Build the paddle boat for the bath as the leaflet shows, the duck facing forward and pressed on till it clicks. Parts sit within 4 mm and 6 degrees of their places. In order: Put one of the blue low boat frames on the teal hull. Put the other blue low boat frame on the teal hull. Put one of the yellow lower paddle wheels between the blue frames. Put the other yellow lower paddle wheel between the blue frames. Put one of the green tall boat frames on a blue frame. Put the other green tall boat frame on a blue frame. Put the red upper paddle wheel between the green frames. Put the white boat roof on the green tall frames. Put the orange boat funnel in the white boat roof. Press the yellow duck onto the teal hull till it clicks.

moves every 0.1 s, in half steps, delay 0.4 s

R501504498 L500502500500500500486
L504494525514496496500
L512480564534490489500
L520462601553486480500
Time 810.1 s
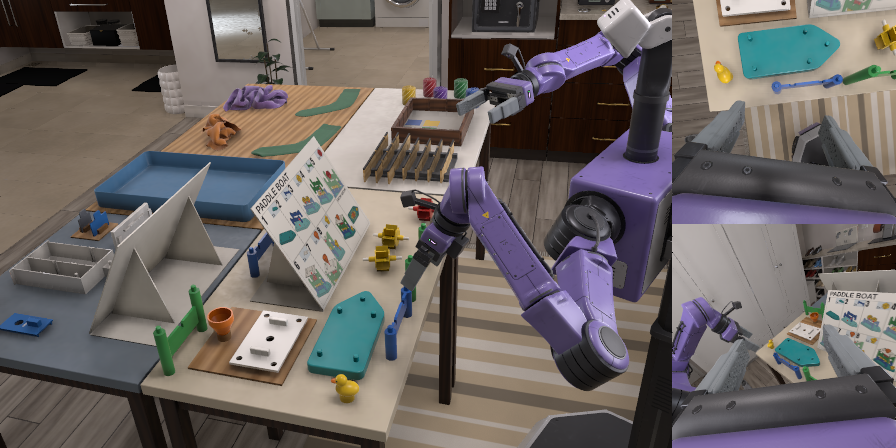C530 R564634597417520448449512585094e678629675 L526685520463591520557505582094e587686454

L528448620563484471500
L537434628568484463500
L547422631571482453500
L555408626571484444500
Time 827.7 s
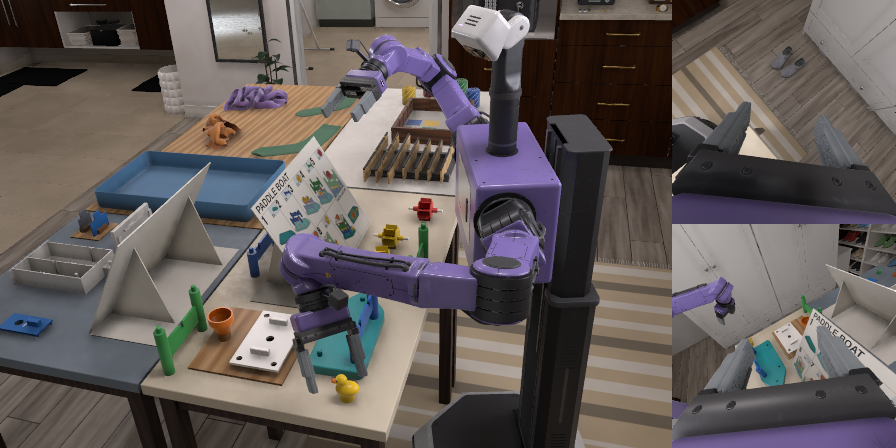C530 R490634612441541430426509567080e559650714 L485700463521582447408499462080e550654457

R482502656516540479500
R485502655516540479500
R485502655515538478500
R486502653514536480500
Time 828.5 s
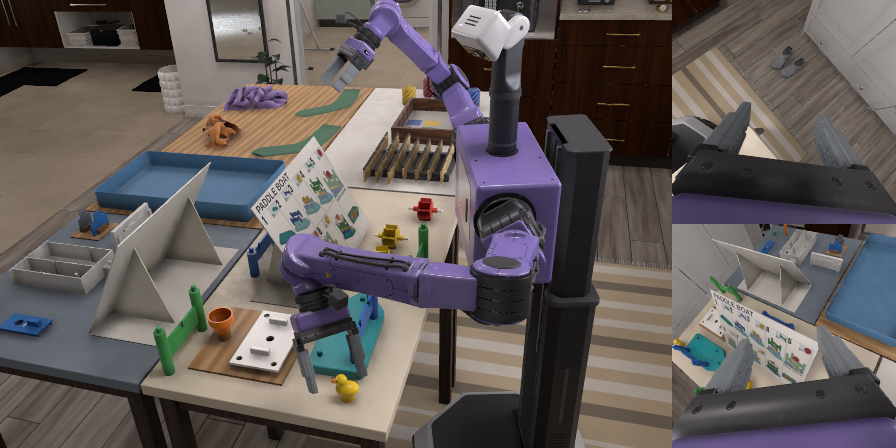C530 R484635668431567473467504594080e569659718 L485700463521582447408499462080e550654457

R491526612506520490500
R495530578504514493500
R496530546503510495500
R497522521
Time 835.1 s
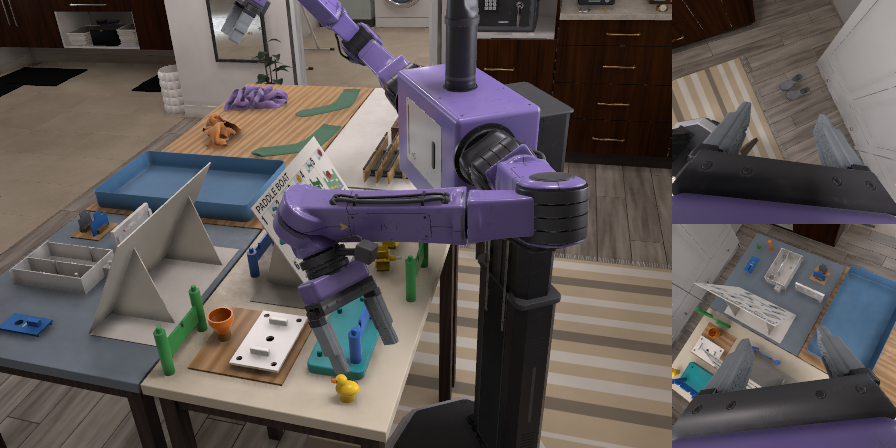C530 R424600666442579479465500594080e506621701 L498659431535582455422499437080e562612444

hold
hold
R504506481501498498500
R512512463501494498500
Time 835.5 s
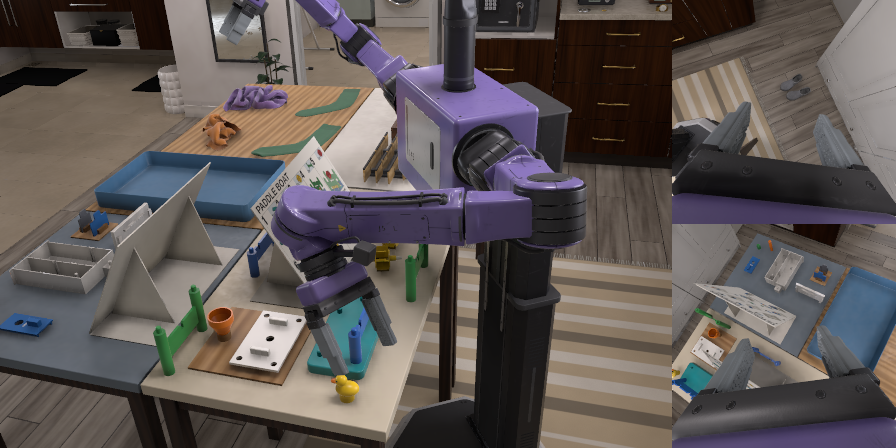C530 R424600666442579478465500594080e506621701 L498659431535582455422499437080e562612444

R521536436502490497500
R522564421504484493500
R521600422504478489500
R519626439505472487500
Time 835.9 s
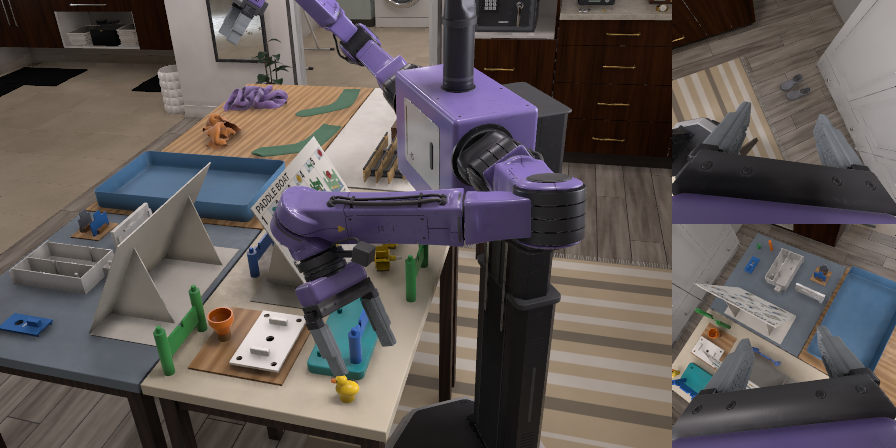C530 R423601665443579478465500594080e506621701 L498659431536582455422499437080e562612444

R516642461506468485500
R513650477508466486500
R511652488511464485500
R508652493511464485500
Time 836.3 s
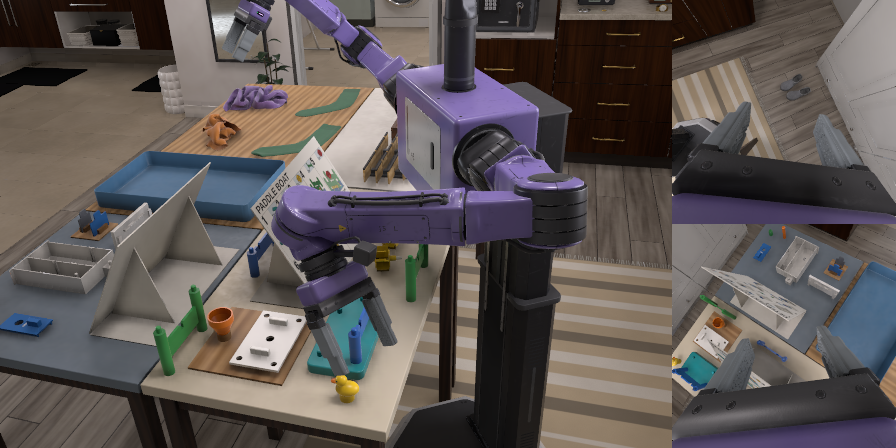C530 R427611652448582475457500590080e507624701 L498659430535582455422499437080e562612444

R506652497511462485500
R507652500512462486500
R507650500514462487500
R510650499516464488500
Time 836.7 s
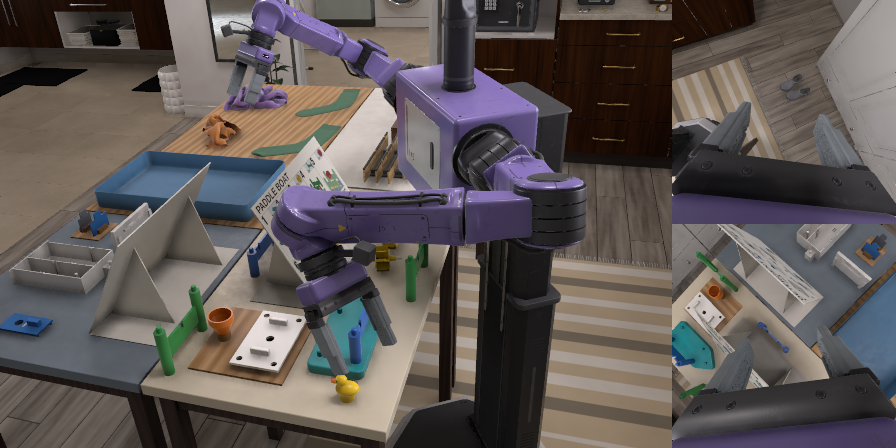C530 R429637647461587470439500579080e511633703 L498659431535582455422499437080e562612444

R510648494515464490500
R510648490514466492500
R515644481513468494500
R520638470515472495500
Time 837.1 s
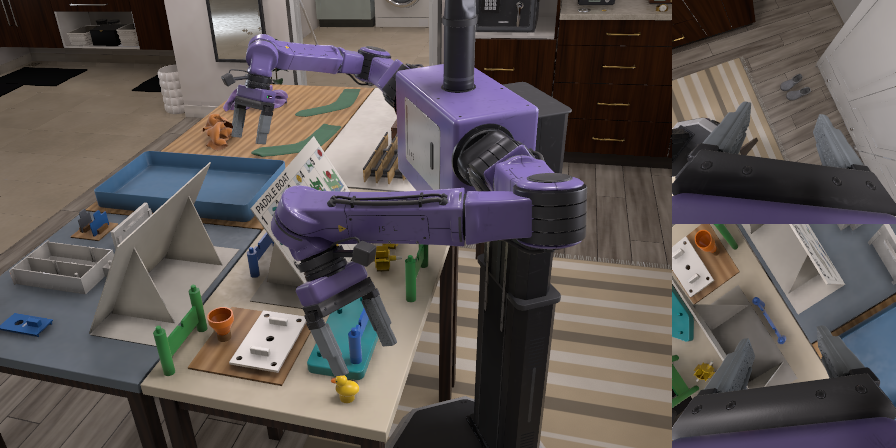C530 R430665646476592470422500562080e514637704 L498659431535582455422499437080e562612444

R524622463511478497500
R523602460508482498500
R518576469505488499500
R510552483
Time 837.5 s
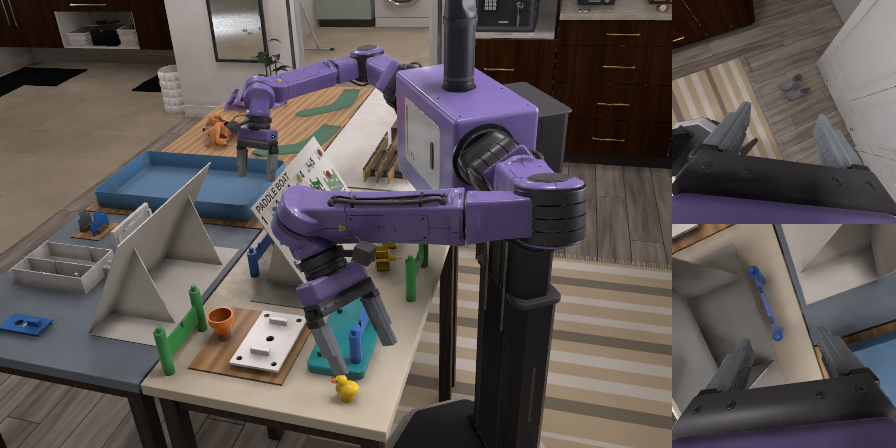C530 R432692644488596475410501544080e510635703 L498659431535582455422499437080e562612444

R501530494502498501500
hold
R500504500
hold
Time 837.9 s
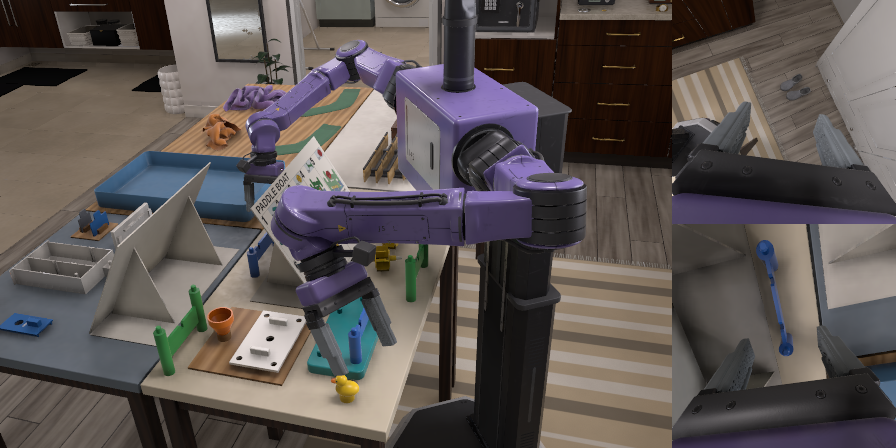C530 R437711638494598480405501532080e501631699 L498659431535582455422499437080e562612444

hold
R496506486500500500460
R491514472500500500460
R485528454500500500460
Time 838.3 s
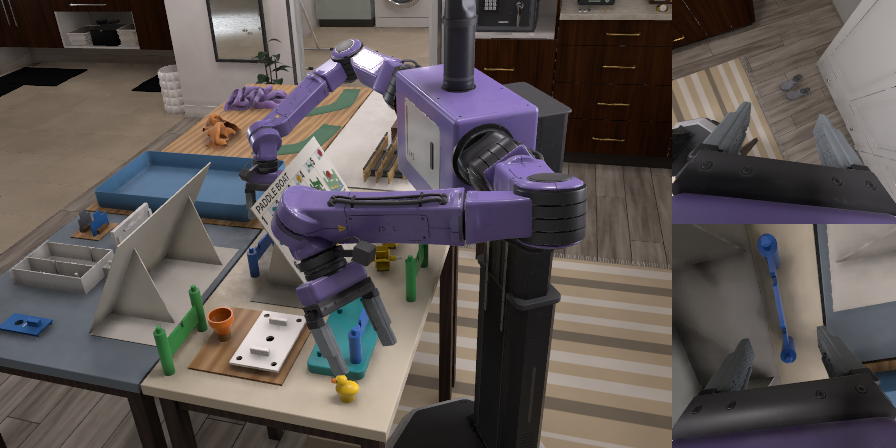C530 R437715637494598480405500531080e499631698 L498659431535582455422499437080e562612444

R481542445500500500488e442490464
R485550454e447500463
R492552470
R495542488
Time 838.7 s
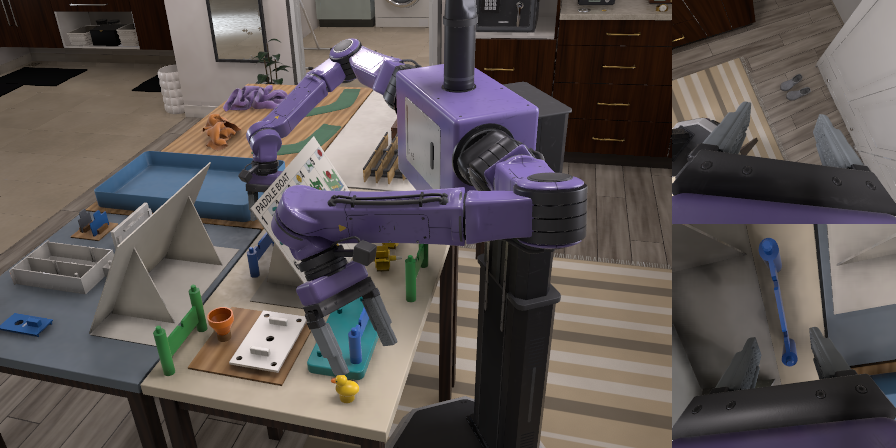C530 R436716635494598480405500531048e497630697 L498659431535582455422499437080e562612444

R499530497
R500516500
hold
hold
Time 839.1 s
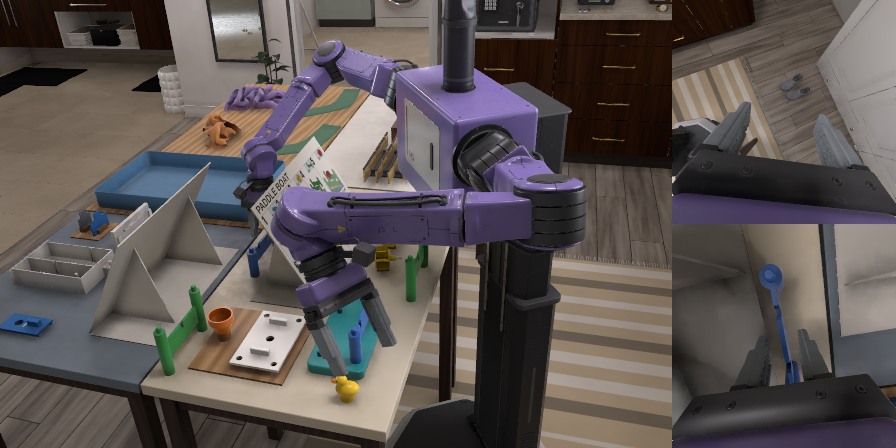C530 R434724627494598481405500531036e487629690 L498659430536582455422499437080e562613444

R501504498500500500464
R500504500
hold
hold
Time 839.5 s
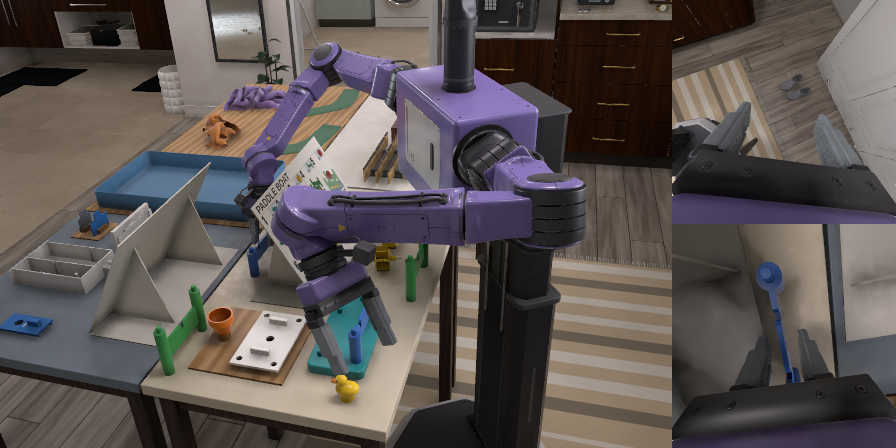C530 R434727626494598480405500531036e485630689 L498659431535582455422499437080e562613444

R500502500
hold
hold
R500480500
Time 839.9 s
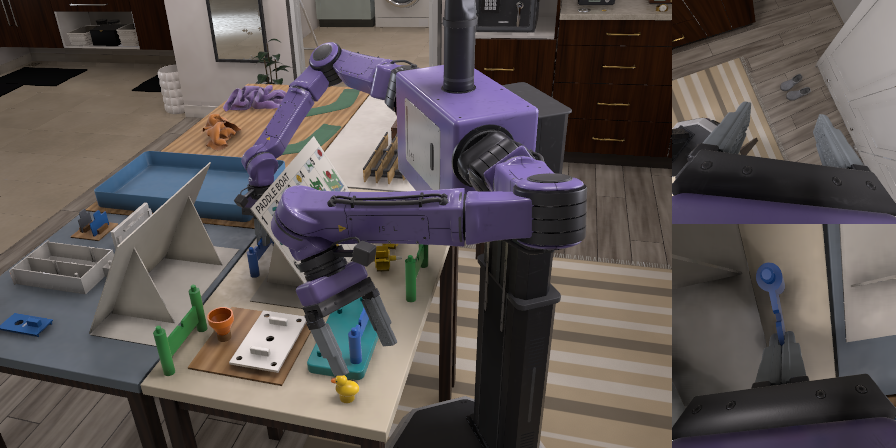C530 R434727626494598480405500531005e485630689 L498659431536582455422499437080e562613444

R496456500
R484420504
R472394509
R472370509
R477358508
R485352505
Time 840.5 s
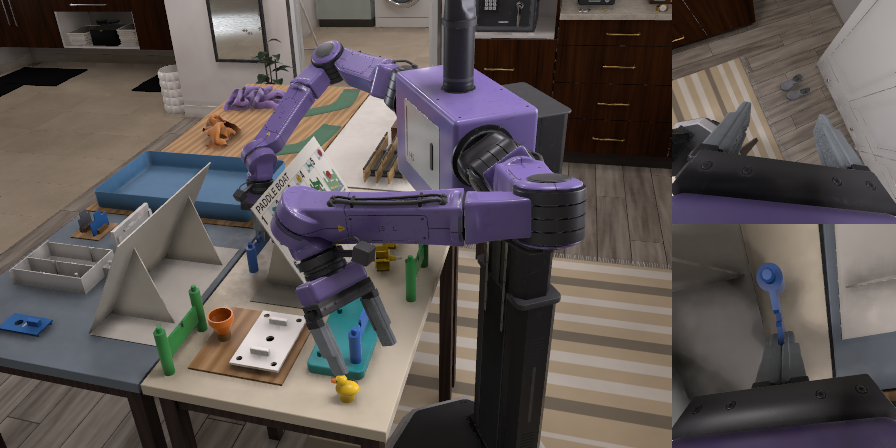C530 R433722626493598480405500531005e486629690 L498659431536582455422499437080e562613444

R492350502500498500500
R497350498
R502350492
R513354477
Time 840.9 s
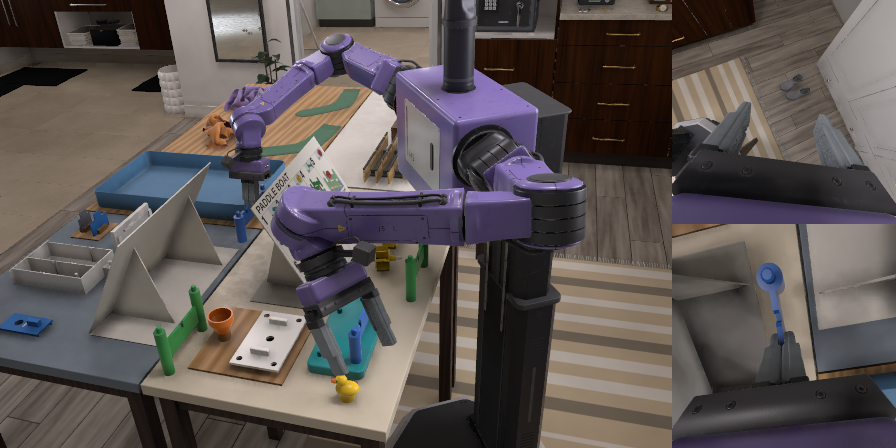C530 R428698628493598480405500531005e492625693 L498659431536582455422499437080e562613444

R525362457
R541382429
R554402406
R565430387e469446457
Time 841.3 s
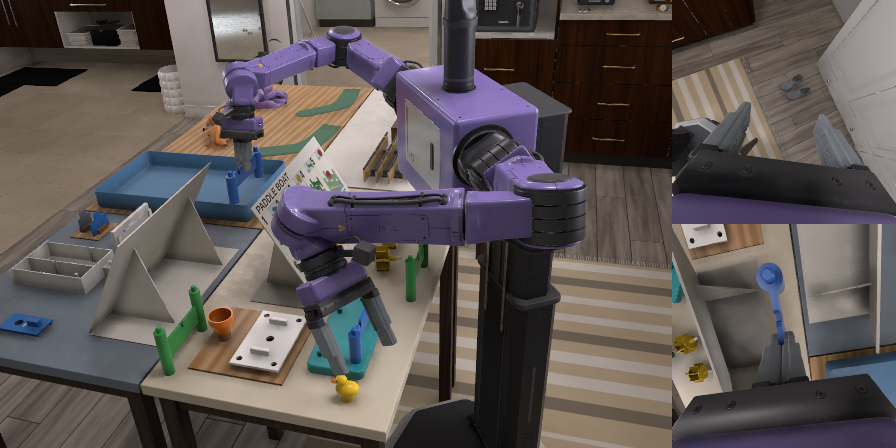C530 R428671628493598480405499530005e495620695 L498659431536582455422499437080e562613444

R571454377
R575476370
R576490368
R577498366
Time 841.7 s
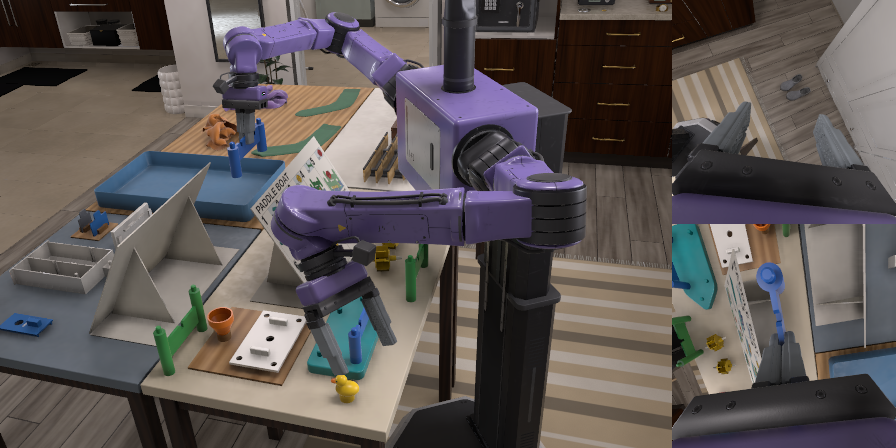C530 R436649614493598480405499530005e493610690 L498659431536582455422499437080e562613444

R577502366498498499500
R579506366
R578510367
R576524368
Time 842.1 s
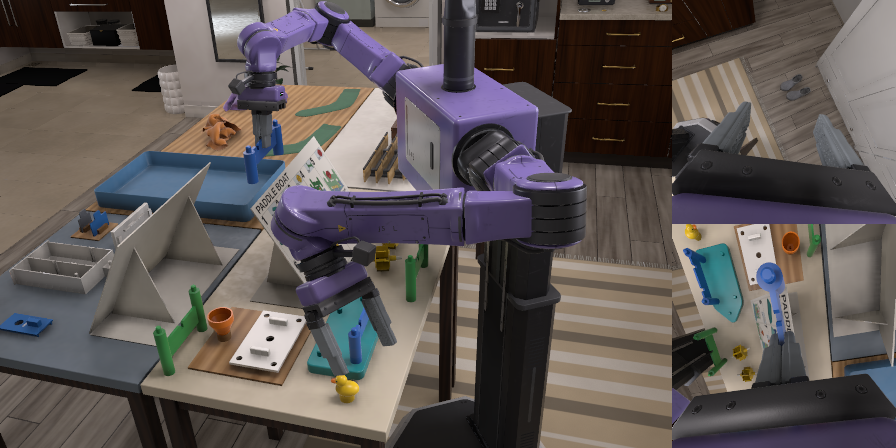C530 R449644591493598481405499530005e486601680 L498659431536582455422499437080e562612444

R573540373
R568566382
R560590396
R548616417
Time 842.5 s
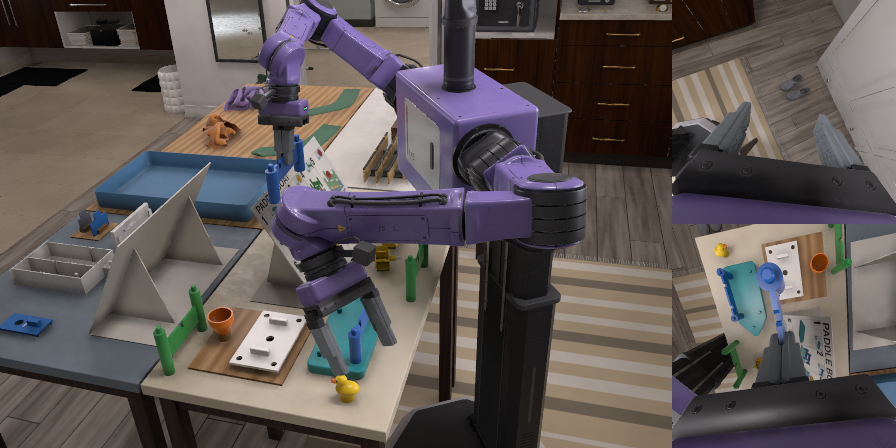C530 R463645567493598481404499530005e478593663 L498659431536582455422499437080e562612444

R536632438
R523646460
R513652477
R506656490
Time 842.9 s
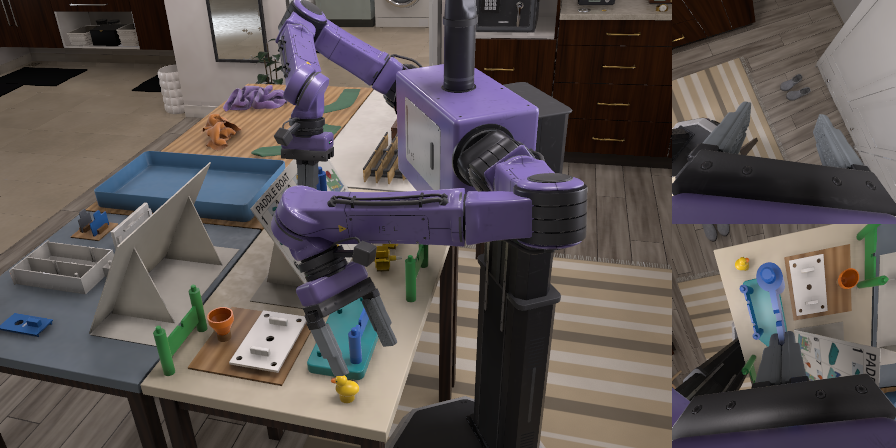C530 R474657546493598481404499529005e472591642 L498659430535582455422499437080e562612444

R503654495498498499500
R503642499
R502626501
R499596502
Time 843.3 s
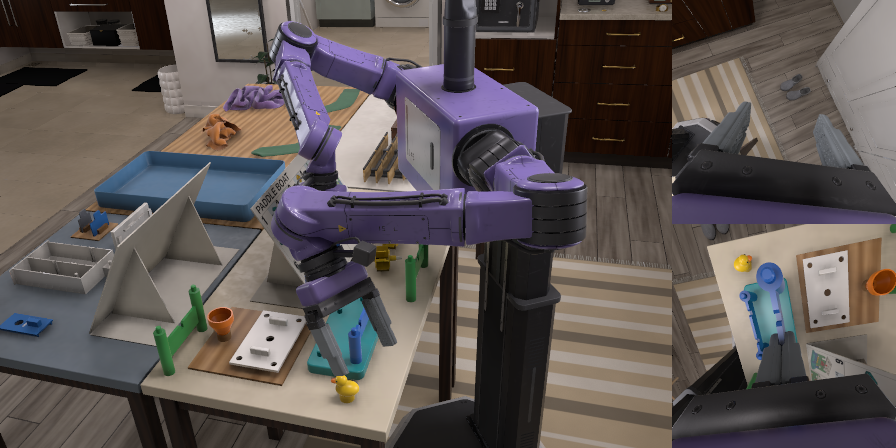C530 R478683539494598481404500529005e467600628 L498659431535582455422499437080e562612444

R499568502
R499538502
R502518501
hold
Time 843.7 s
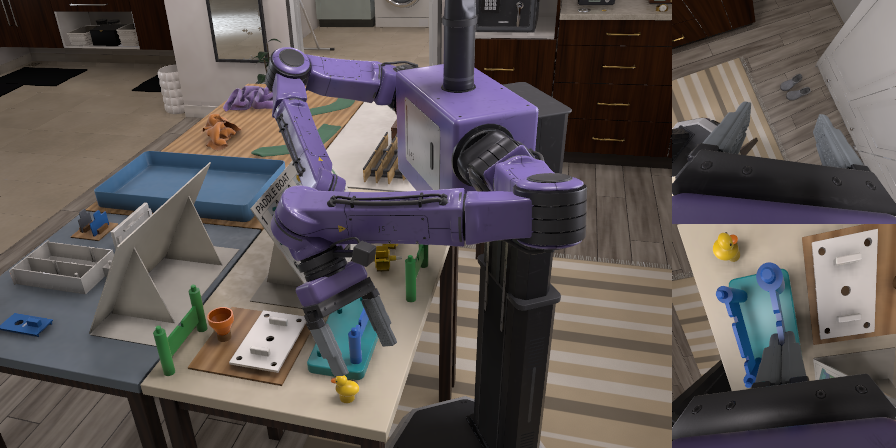C530 R479708538494598481404500529005e463613620 L498659430535582455422499437080e562612444

hold
hold
hold
R498506499
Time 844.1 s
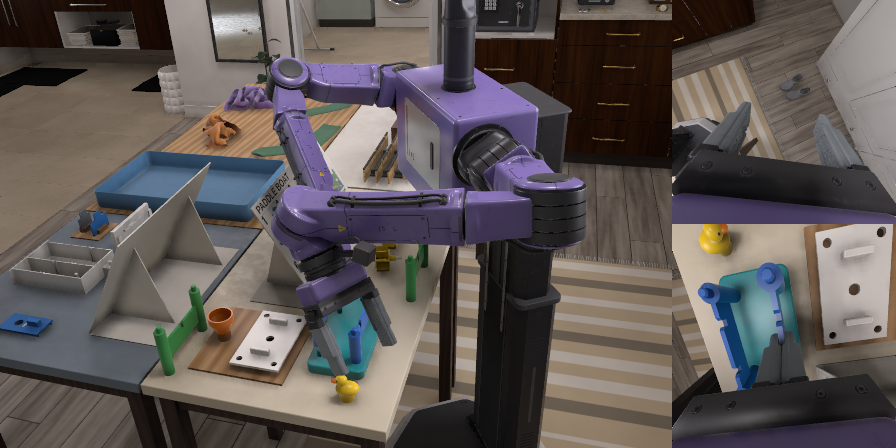C530 R478714539494598480404500529005e462618618 L498659431535582455422499437080e562612444

R498512499
R498516499
R498516499
R498514499
R498514499
R500514500
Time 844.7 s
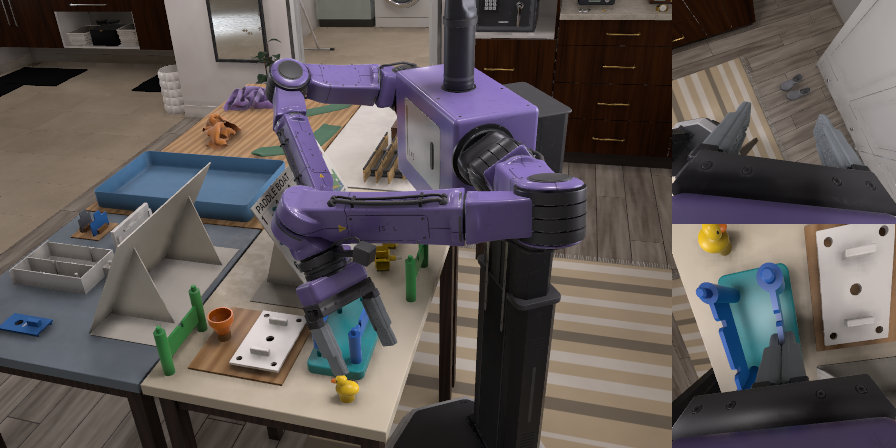C530 R478715538494598480404500529005e462618618 L498659431536582455422499437080e562612444

R500514500
R500514500
R500514500
R500514500
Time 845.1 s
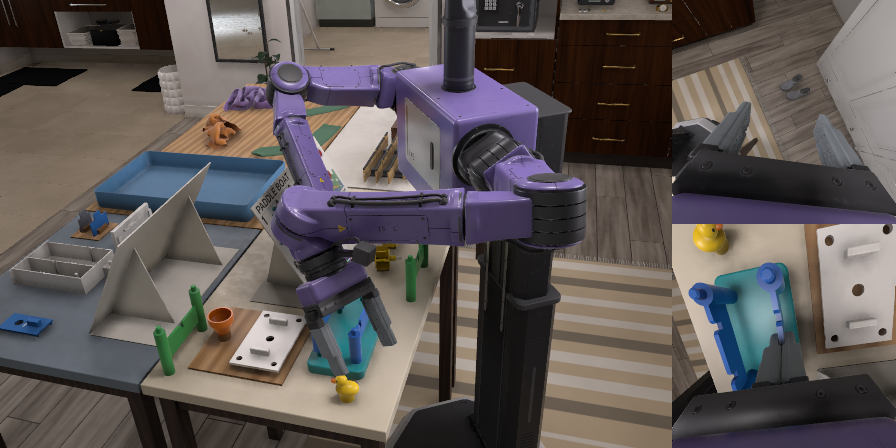C530 R478718538494598480404500529005e462620617 L498659431535582455422499437080e562612444

R500514500
R500512500
R500510500
hold
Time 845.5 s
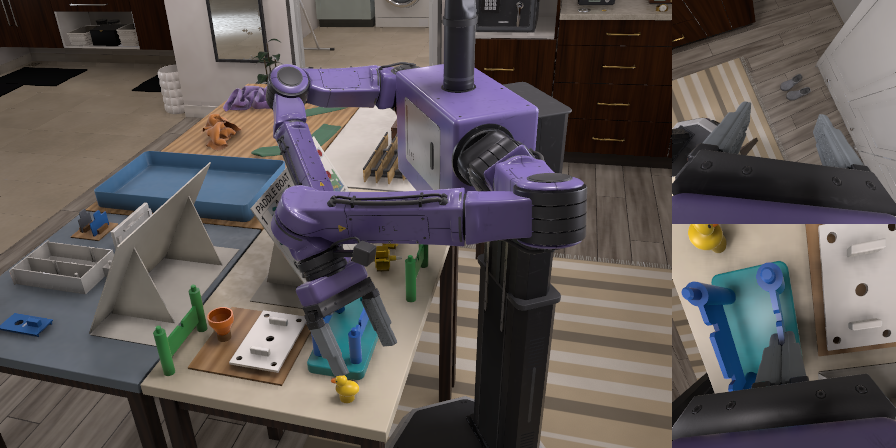C530 R478720538494598480404500529005e462621617 L498659431536582455422499437080e562612444

R502506501
hold
hold
R500504500
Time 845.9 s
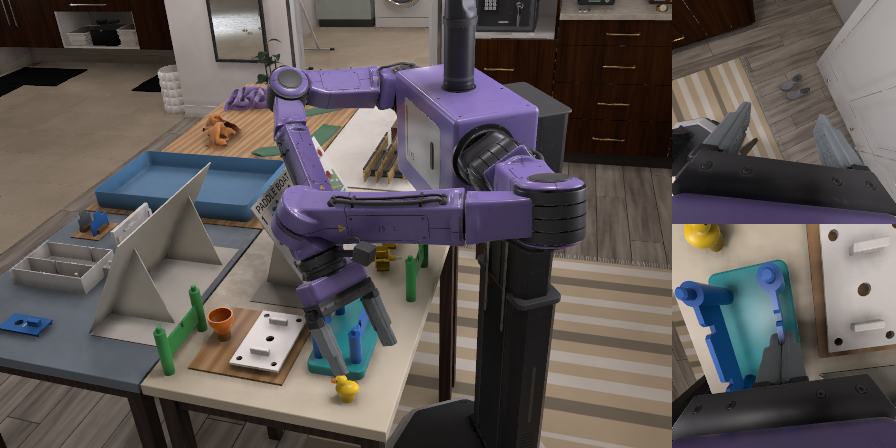C530 R478721538494598480404500529005e462623616 L498659431535582455422499437080e562612444

R500502500500500500517
hold
hold
hold
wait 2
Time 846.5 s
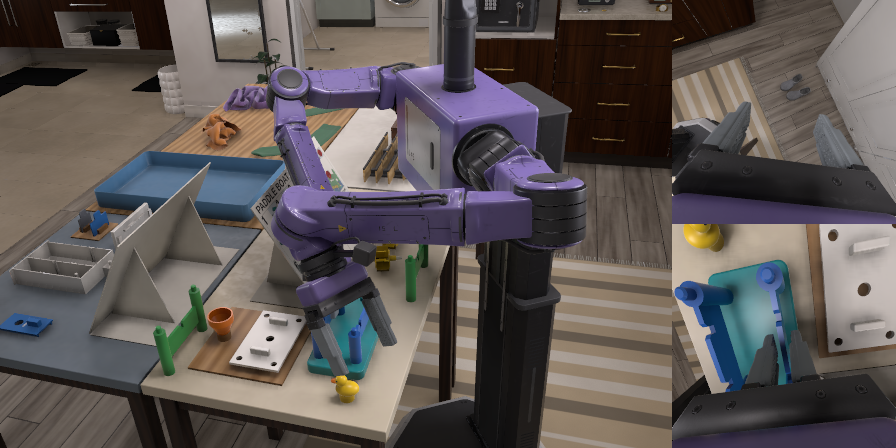C530 R478721538494598480404500529022e462623616 L498659431536582455422499437080e562612444

R502490501
R502476501
R500452500
R499434502500500500540
R500426500500500500540
R500432500500500500540e510450515
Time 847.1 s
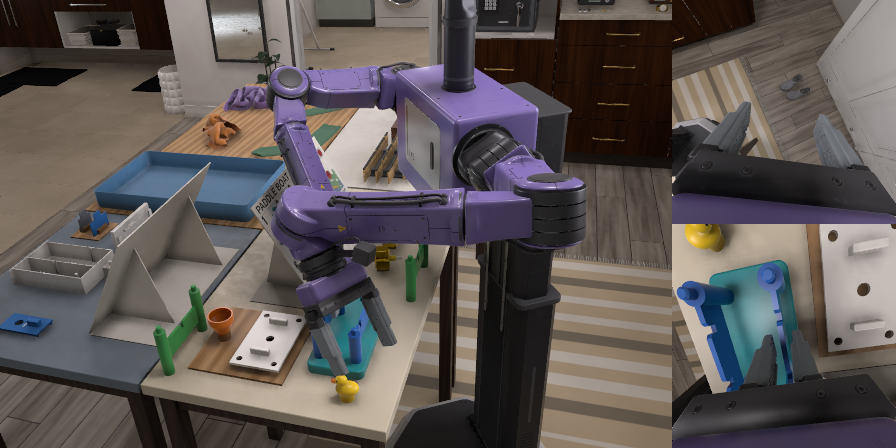C530 R478720538494598480404500529022e462622616 L498659431536582455422499437080e562612444

R500450500500500500519
R500466500
hold
R500494500
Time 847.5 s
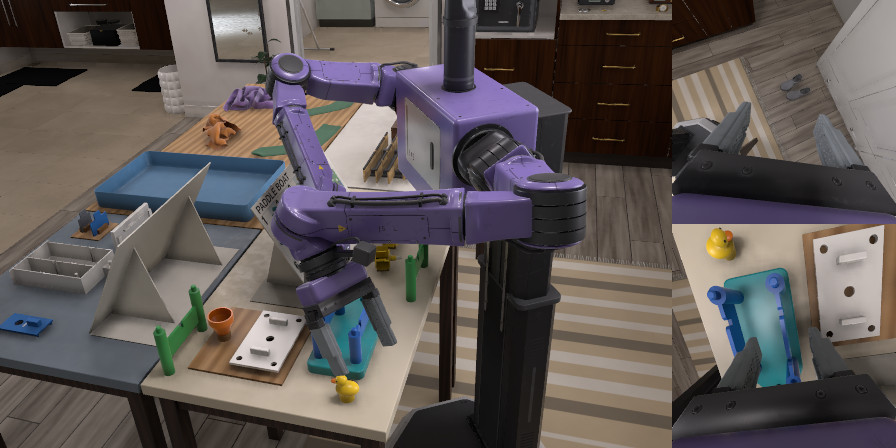C530 R478708538494598480404500529070e462616619 L498659431536582455422499437080e562612444

hold
hold
hold
B497500499
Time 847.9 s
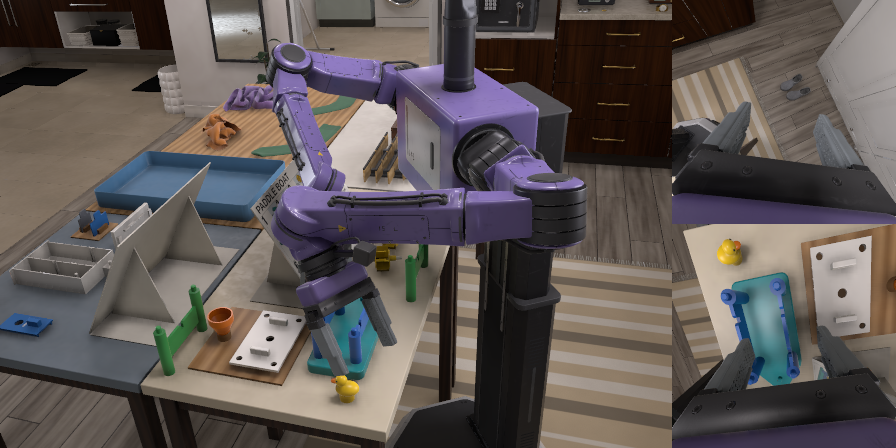C530 R478702538494598480404500529080e463610621 L498659431536582455422499437080e562612444

B488500497
B474500494
B461500491
B450501488
R510498503 B443501486
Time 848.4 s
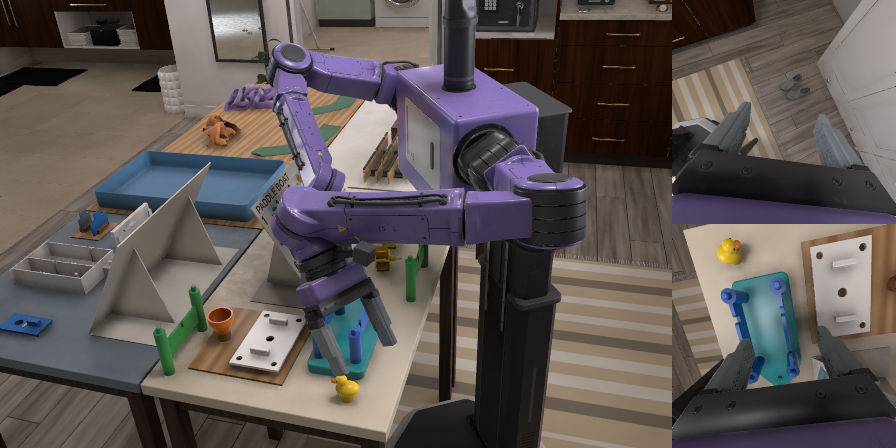C530 R479702538494598480404500529080e464610621 L498659431536582455422499437080e562612444

B438501486
B437501487
B439501486
B444501487
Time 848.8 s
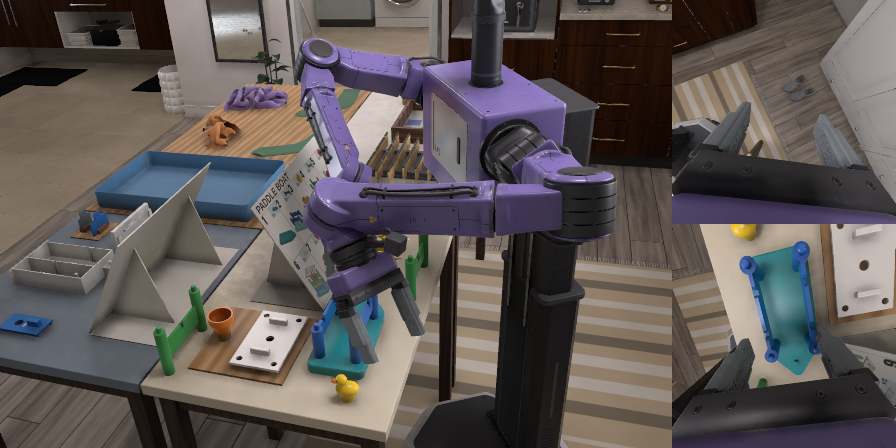C530 R495702545493598480405500532080e480610628 L511659437534582454420499439080e573612448

B451500489
B462500492
B475500494
hold
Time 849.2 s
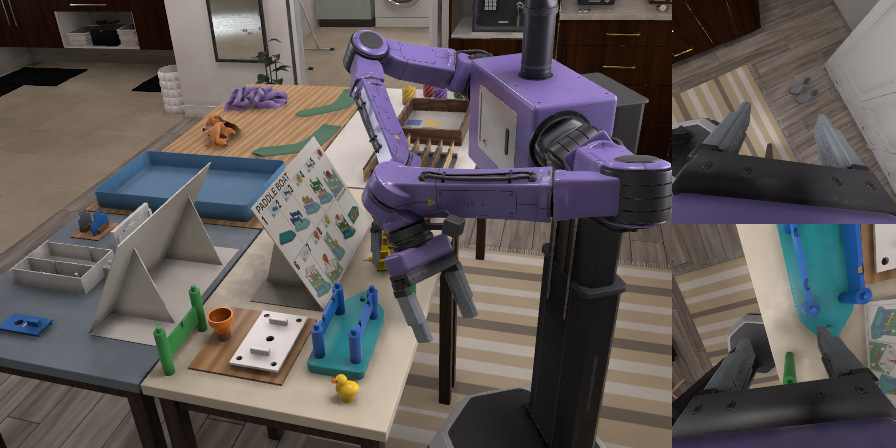C530 R520702554492598481407500536080e508610637 L532659446532582453418499443080e593612454

hold
hold
hold
hold
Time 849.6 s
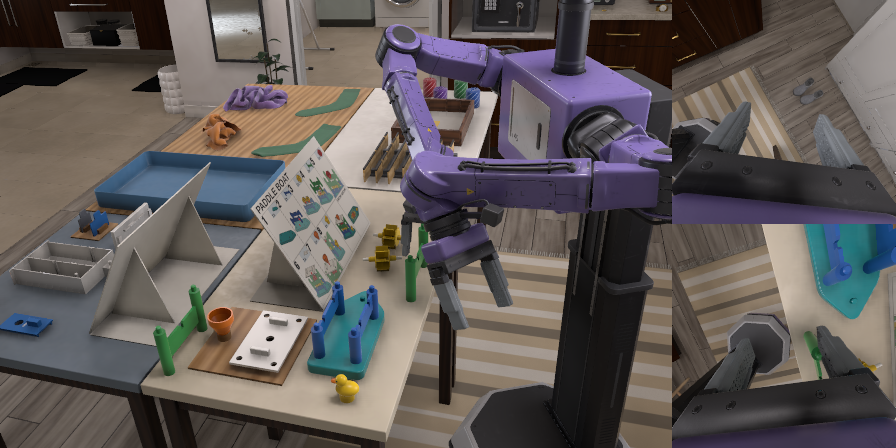C530 R534702559491598481407499538080e526610643 L544658450531582452417499445080e607612457

hold
hold
hold
hold
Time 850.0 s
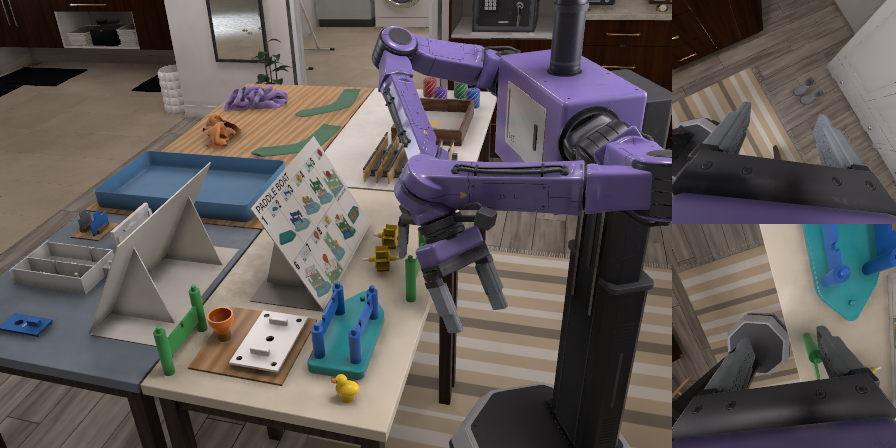C530 R532702559492598481407500538080e526610643 L541659450531582452417500445080e607612457

hold
hold
R498504515499498502500
R488508532497496501500
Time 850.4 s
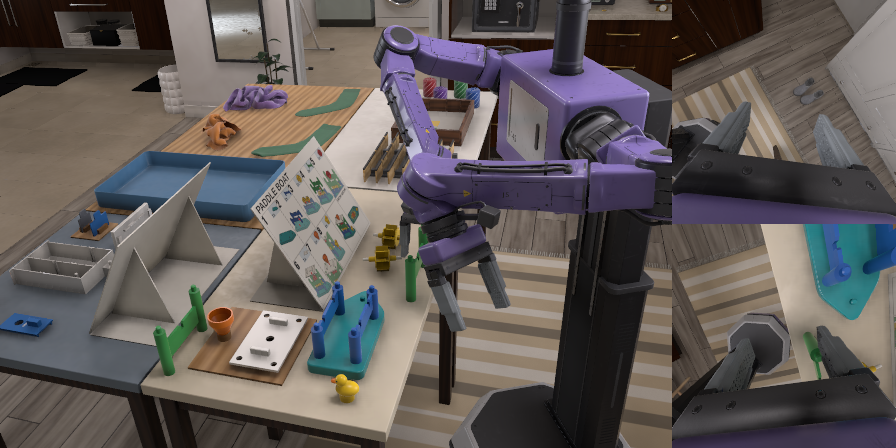C530 R532702559492598481407500538080e526610643 L542659450531582452417499445080e607612457

R476514562492492502500
R466518587489488503500
R461522609484482504500
R459524620481478505500
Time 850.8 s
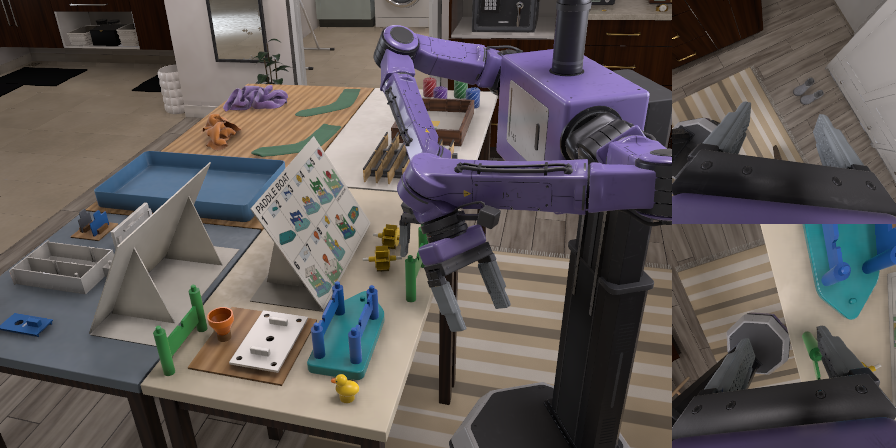C530 R532702560492598481407499537080e526610643 L542659450531582452417499445080e607612457

R459526624478476506500
R458528621478474506500
R459534620479474504500
R459538615480476502500
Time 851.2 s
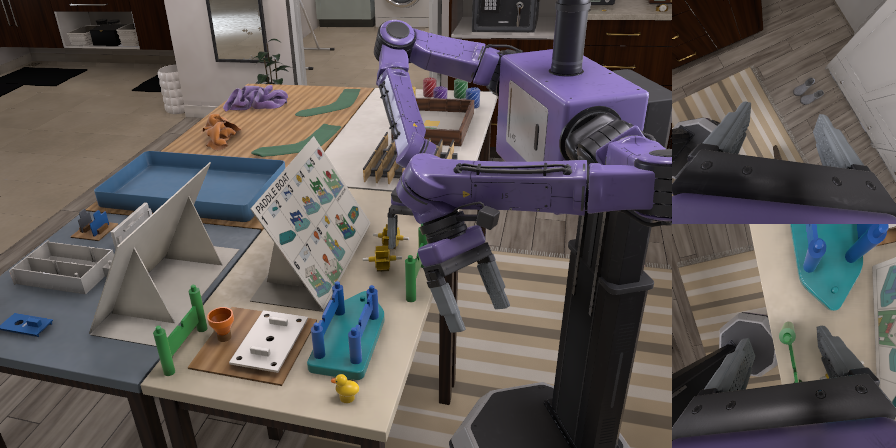C530 R526705576492596472404500529080e526611660 L542659450531582452417499445080e607612457

R463542601483482502500
R469544582487486502500
R479542553493490500500
R487536527496494500500
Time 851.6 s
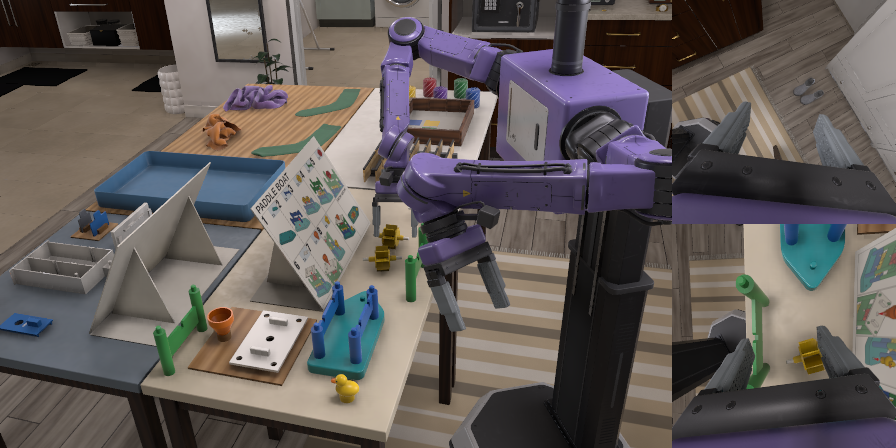C530 R518710599494590458401500513080e536617688 L542659450531582452417499445080e607612457

R493522508
hold
R500504500
hold
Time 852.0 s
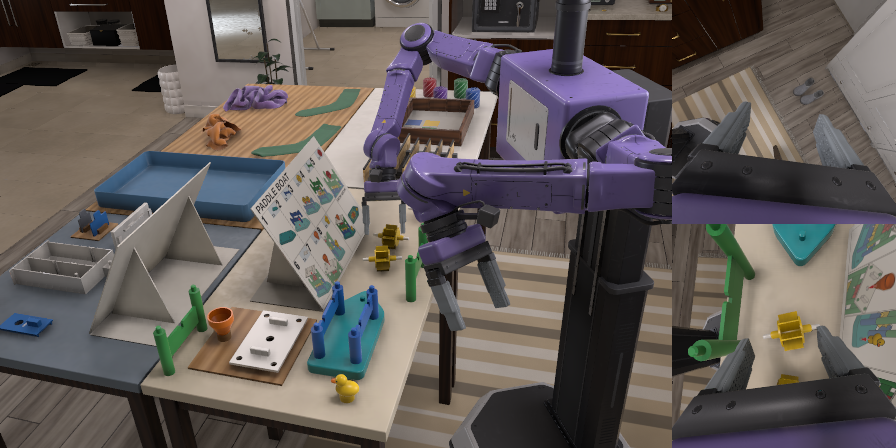C530 R514717612498587450400500504080e546624702 L542659450531582452417499445080e607612457

hold
R496516495500498500476
R491532488
R491548483500498500500
R492552482502498501500
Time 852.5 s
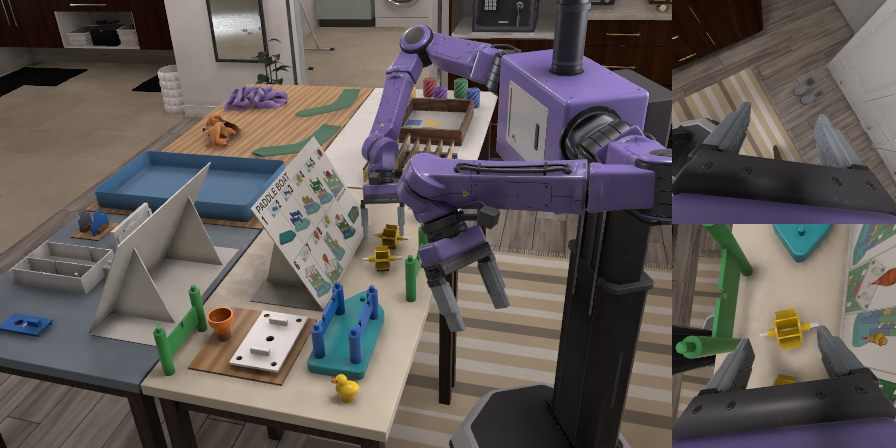C530 R513719613498586450400500504080e546626702 L542659450531582452417499445080e607612457

R496546486
R499534490
hold
hold
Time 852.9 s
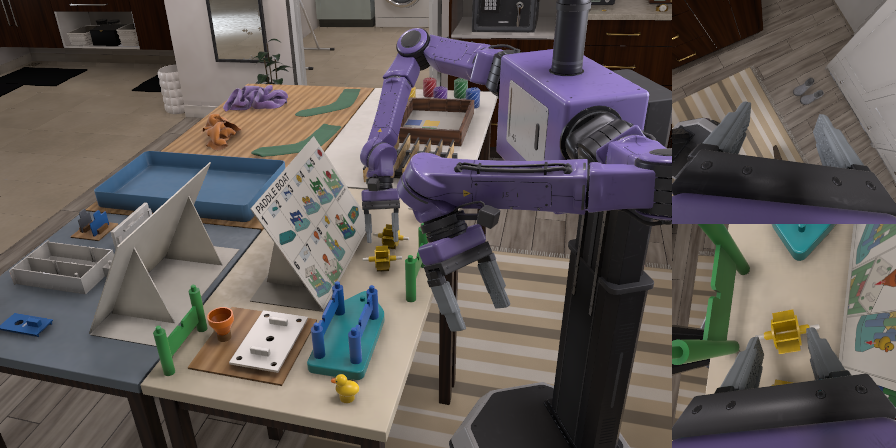C530 R512724611499586450400500503056e543628699 L542659450531582452417499445080e607612457

hold
R500502500500500500460
R500504500500500500460
R500504500500500500460
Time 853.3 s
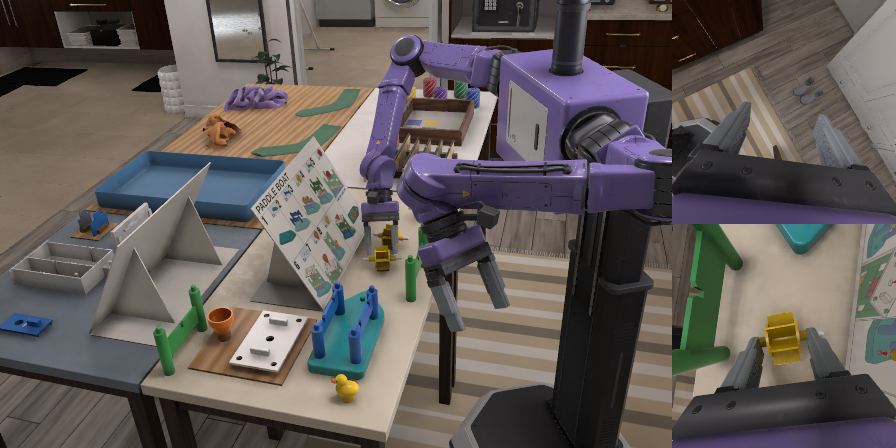C530 R511730609499587450400500502056e539630695 L542659450531582452417499445080e607612457

R500502500500500500490
R500502500500500500490
R500502500500500500490
hold
